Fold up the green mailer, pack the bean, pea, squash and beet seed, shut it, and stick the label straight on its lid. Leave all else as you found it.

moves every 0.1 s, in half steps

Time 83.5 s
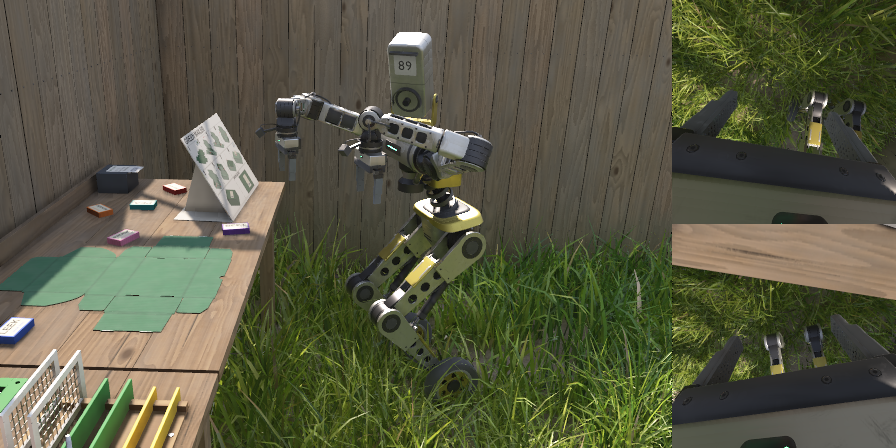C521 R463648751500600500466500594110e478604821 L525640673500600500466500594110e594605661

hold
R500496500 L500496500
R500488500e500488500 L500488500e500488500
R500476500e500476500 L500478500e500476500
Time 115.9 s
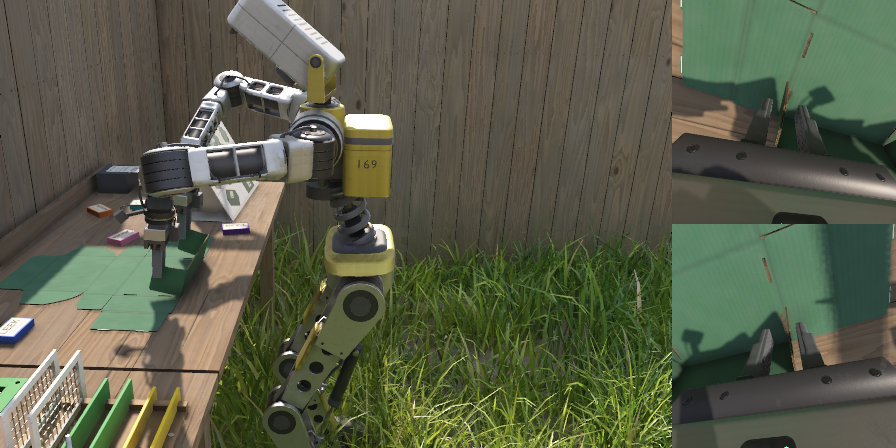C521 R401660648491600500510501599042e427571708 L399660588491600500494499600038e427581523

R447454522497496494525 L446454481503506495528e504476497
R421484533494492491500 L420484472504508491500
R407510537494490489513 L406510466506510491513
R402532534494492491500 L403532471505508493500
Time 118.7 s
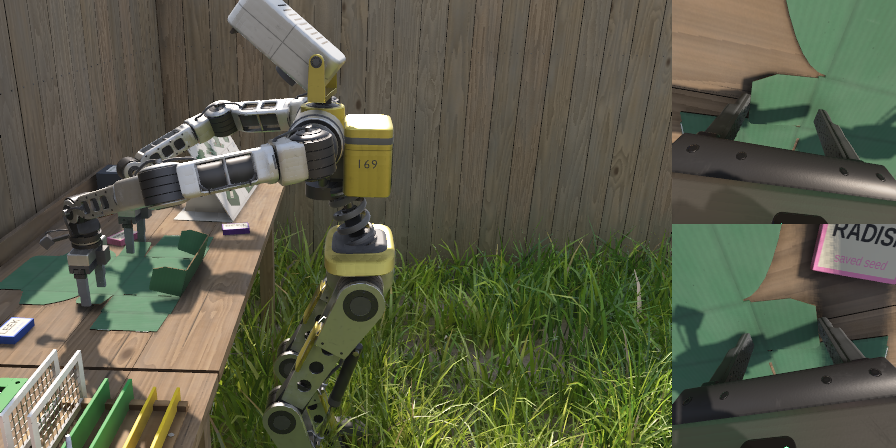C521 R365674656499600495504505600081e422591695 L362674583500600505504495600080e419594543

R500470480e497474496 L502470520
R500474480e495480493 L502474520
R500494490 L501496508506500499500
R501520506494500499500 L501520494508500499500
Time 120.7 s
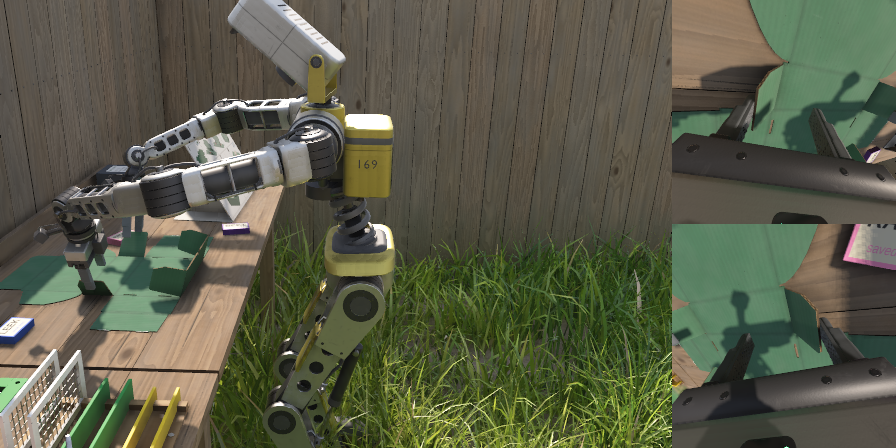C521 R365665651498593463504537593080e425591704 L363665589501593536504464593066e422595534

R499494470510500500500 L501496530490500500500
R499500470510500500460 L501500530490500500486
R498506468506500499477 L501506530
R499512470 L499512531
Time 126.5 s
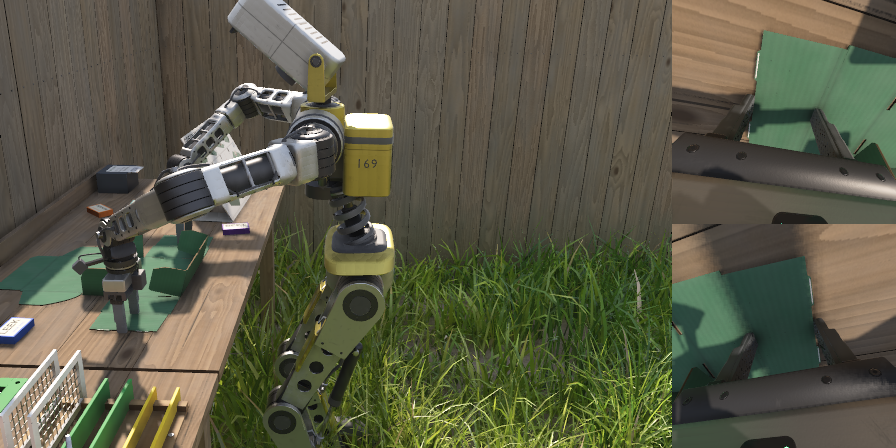C521 R394677678500600496504504600072e437583723 L390677558500600504503496600071e436589512

R499476486 L501476514
R499472484 L501472516
R498468480 L500470520
R499464474 L501464526
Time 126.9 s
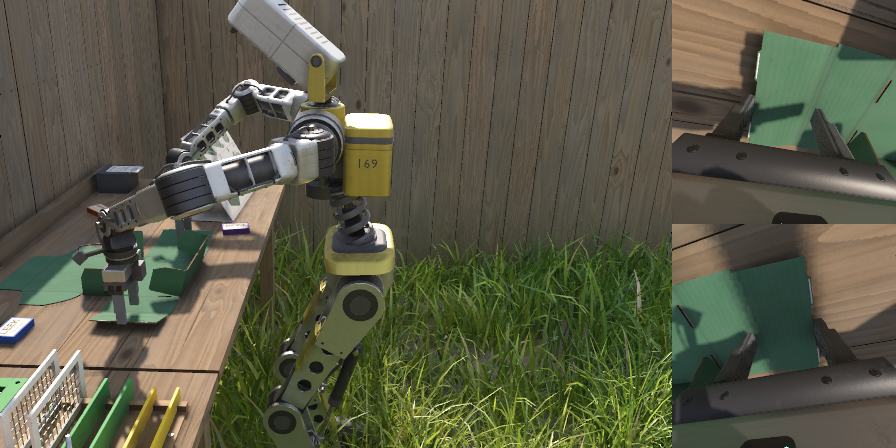C521 R394672677500600496504504600072e437580724 L390672559500600504503496600071e437587511

R499466472 L501466526
R500494490492498501500 L500494510508502501500
R502526510 L500526490510502500500
R502540522492500499500 L498540478510500500500
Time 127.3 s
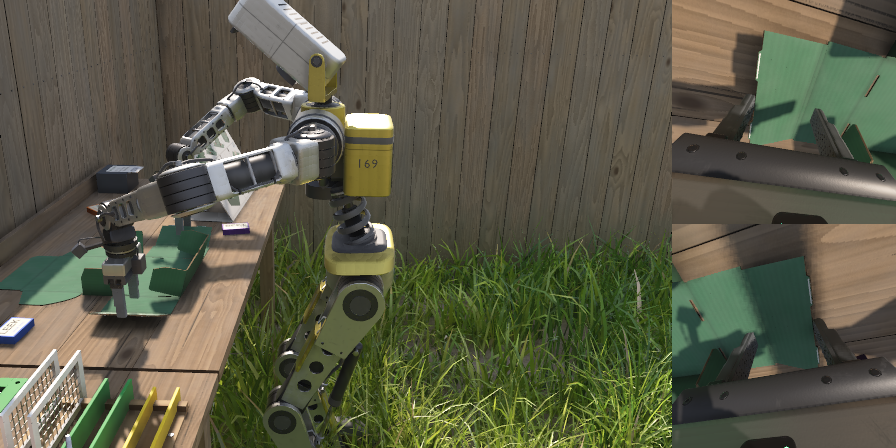C521 R394670677500600494503506600071e438580725 L390670559500600506504494600070e438587510

R500536524490500500500 L498536476508500501500
R499528516492500501500 L499528484506500499500
R500522502494500501500 L502520498506500499500
R500512490 L499512508
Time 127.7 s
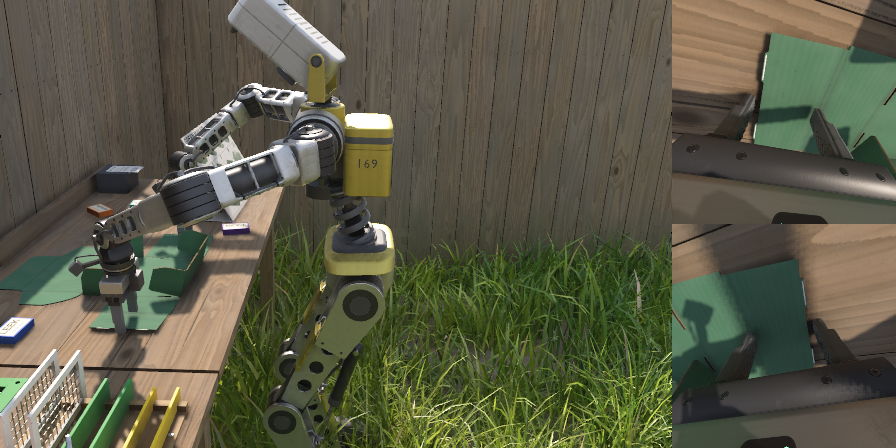C521 R394677680499599489503511599070e440584727 L390677556501599511504489599070e439590509

R501502486496500501500 L501504514504500499500
R499494484486500501500 L501494516514500499500
R498486488474500501500 L501486514526500499500e519496482
R498474488466500502500 L501474514535500500500
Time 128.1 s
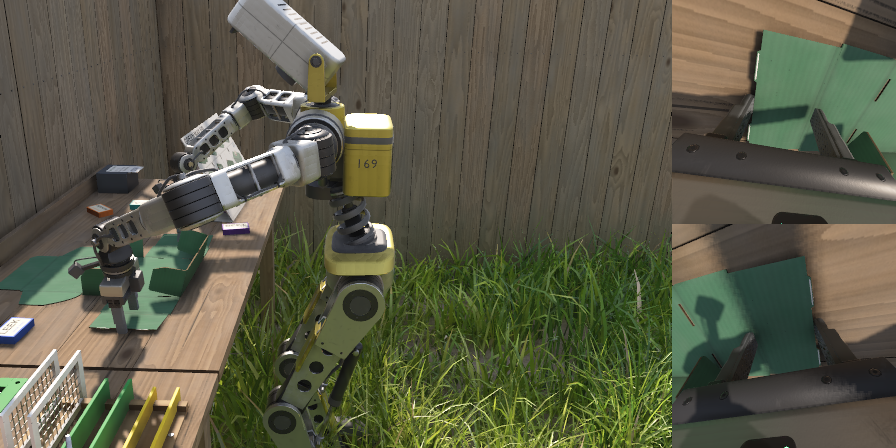C521 R394676678499598482504518598071e442586729 L390676558501598518504482598071e441590508

R499464486462500503489 L499464514538500499489
R499460484466498502500 L501460516535500500500
R500458476472498501483 L503458526531502501481
R501464471478498500500e512498508 L503464528522502500500
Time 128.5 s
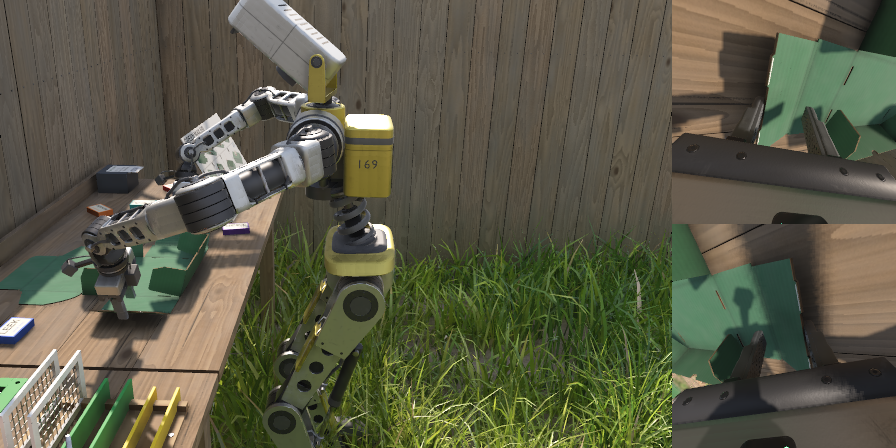C521 R394668677498591459503541591046e449587735 L390668559501591542504458591045e447590503

R500470480484500501482e509496506 L502470520514500499483
R501478482e502496502 L502478520508500499500
R501490482496500499484e498498498 L501490516504500499483
R500498488e495500497 L500498510
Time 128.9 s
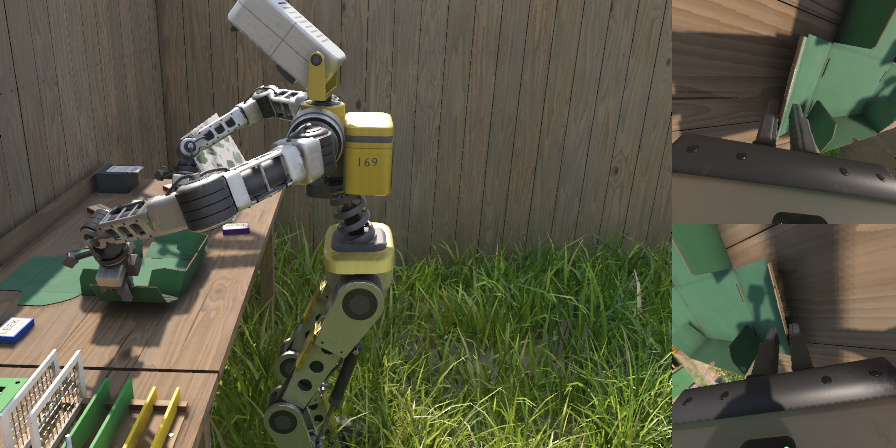C521 R394663674498588453503547588015e450586736 L390663563502588547503453588014e447589503

R499504496500500500488e498502498 L500504502502500500488
R498506502e500504500 L500506498
R499508508500500500500e505502503 L501508492
Re502502502
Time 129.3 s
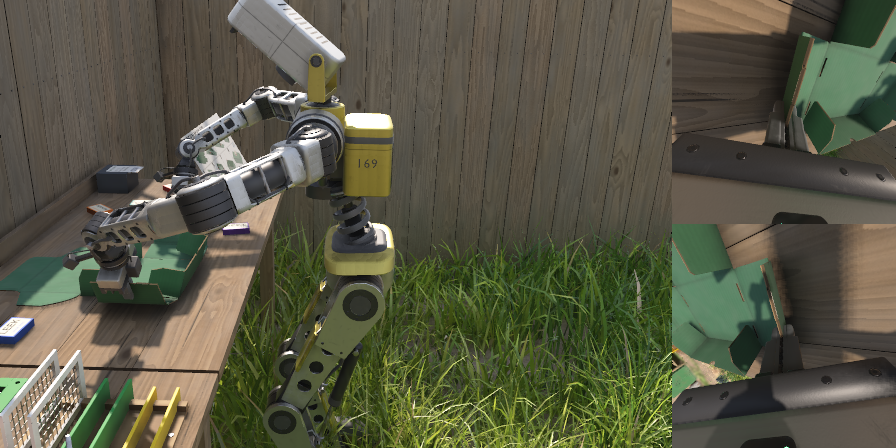C521 R394664672498587451503549587002e450587735 L390664564501587549504451587002e447590503

R501502506504500501500 L499500494496500499500
R500496498516500499500 L500494500484500499500
R499490492528500499500 L499490508471500499500
R498484486533500500500 L501484514467500500500
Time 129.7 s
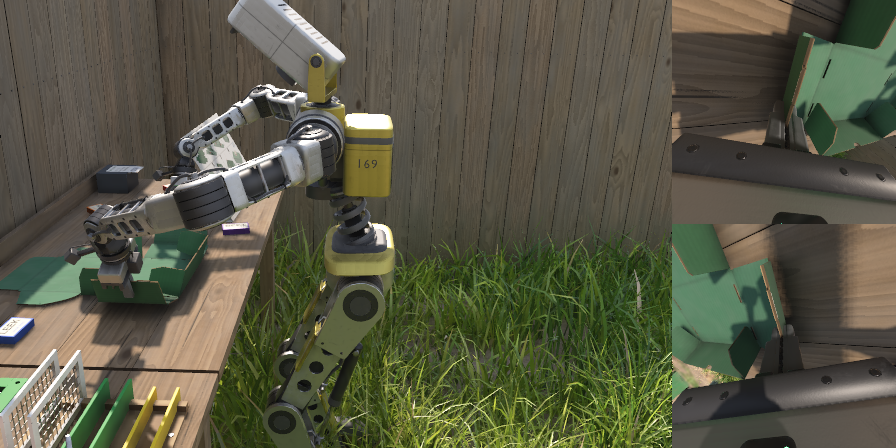C521 R394663672499590457504543590002e447584734 L390663564501590543503457590002e445588504

R499480484529500501500 L501478516472500501500
R499474484520500500500e473464474 L501474516480500500500
R499470482512500500500e480470479 L501472518487500498500
R500468480510500500500 L502468520491500497500
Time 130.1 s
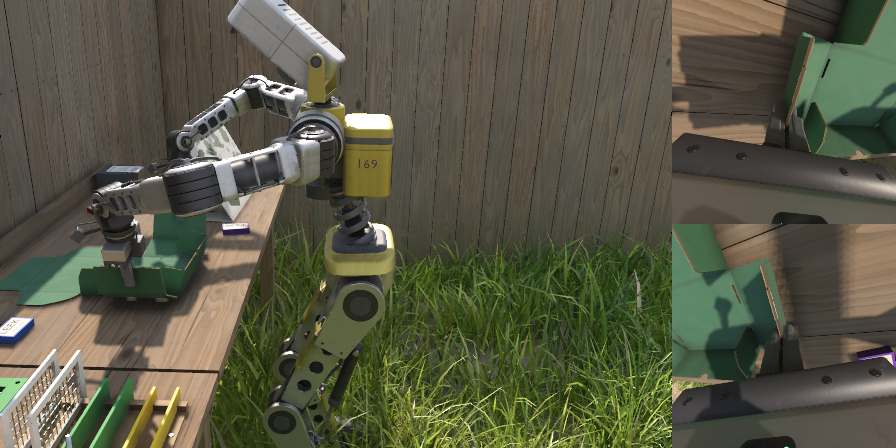C521 R394658668499597475504525597002e442577729 L390658568501597525504475597002e441584508

R500466476510500500500 L500466524490500500500
R498466468513498502500 L502468532488500500500
R499468462514498501500 L501470538484500499500
R498472456516500501500 L502472542482500499500e461472544
